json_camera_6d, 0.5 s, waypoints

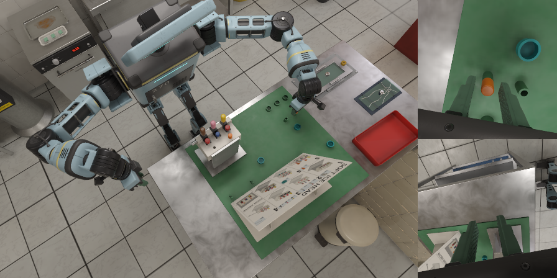R -244 147 928, 28 37 89, -55 -70 46, 29. L 431 -140 1247, 6 36 93, -78 60 -19, 35. Base. Camera 1180, -6 -37 -93
{"right": {"position": [-0.244, 0.147, 0.928], "rotation": [-0.788, 0.616, -0.006, -0.549, -0.697, 0.460], "gripper": 0.029}, "left": {"position": [0.431, -0.140, 1.247], "rotation": [0.627, 0.712, -0.316, -0.777, 0.602, -0.185], "gripper": 0.035}, "base": [0.000, 0.000, 0.000]}

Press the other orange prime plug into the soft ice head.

{"right": {"position": [-0.244, 0.147, 0.928], "rotation": [-0.787, 0.616, -0.006, -0.549, -0.697, 0.460], "gripper": 0.029}, "left": {"position": [0.431, -0.140, 1.247], "rotation": [0.626, 0.712, -0.316, -0.777, 0.601, -0.185], "gripper": 0.000}, "base": [0.000, 0.000, 0.000]}
